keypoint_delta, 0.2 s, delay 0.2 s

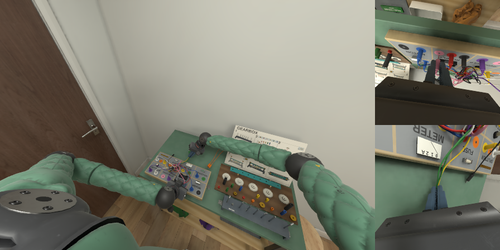R 20 795 601, -50 87 -3, -87 -50 2, 3. L -24 760 361, 36 70 61, -86 0 51, 11. Camera 827, 0 63 78, 100 0 0

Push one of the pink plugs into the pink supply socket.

R500500500496497500503502499 L500510500510500495491500506
